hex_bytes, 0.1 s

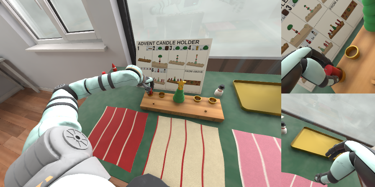R 527 344 121, -27 94 21, 61 0 79, 49, tips 13 8 105, 18 70 105, 3 70 105. L -11 439 440, 2 100 1, -54 2 -84, 22, tips 13 -19 105, 18 -54 106, 3 -53 105. Base. Head 40 36. Camera 511, -11 72 69, 99 15 0

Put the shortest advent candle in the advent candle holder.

80080080080080080061F800800800800800800800800800800800800800800800AF27FD8148018008008008017ED7FF800800800800800
